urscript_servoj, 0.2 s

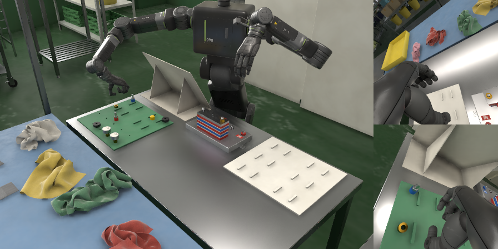R joints 64 71 -86 74 114 -95 -139, 318 -470 94, 0 1 -100, -73 68 1, 20, tips 17 23 106, 17 71 107, 6 44 74, -10 40 66, -21 39 60. L joints 70 59 -39 128 72 -99 46, 398 237 388, 0 0 -100, -98 18 0, 67, tips 15 -5 125, 21 -88 126, 4 -88 125, -12 -88 122, -27 -87 110. Torso joints 381. Base. Camera 1728 618 968, -77 -37 -52, -43 90 -2
servoj([1.1092, 1.2353, -1.4992, 1.2837, 1.9838, -1.6503, -2.4213]) # right
rq_move(202) # right
set_thumb([0.017, 0.023, 0.106]) # right
set_index([0.017, 0.071, 0.107]) # right
set_middle([0.006, 0.044, 0.074]) # right
set_ring([-0.010, 0.040, 0.066]) # right
set_little([-0.021, 0.039, 0.060]) # right
servoj([1.2273, 1.0314, -0.6846, 2.2256, 1.2645, -1.7294, 0.8059]) # left
rq_move(76) # left
set_thumb([0.015, -0.005, 0.125]) # left
set_index([0.021, -0.088, 0.126]) # left
set_middle([0.004, -0.088, 0.125]) # left
set_ring([-0.012, -0.088, 0.122]) # left
set_little([-0.027, -0.087, 0.110]) # left
set_torso([0.381])
set_base([0.000, 0.000, 0.0000])

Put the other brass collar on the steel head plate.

servoj([1.0731, 1.2064, -1.5094, 1.1480, 1.9626, -1.6514, -2.5352]) # right
rq_move(203) # right
set_middle([0.006, 0.043, 0.074]) # right
set_ring([-0.010, 0.040, 0.065]) # right
servoj([1.2265, 1.0318, -0.6851, 2.2259, 1.2640, -1.7287, 0.8057]) # left
set_thumb([0.015, -0.006, 0.125]) # left
set_little([-0.028, -0.090, 0.110]) # left
set_base([0.000, 0.000, -0.0001])
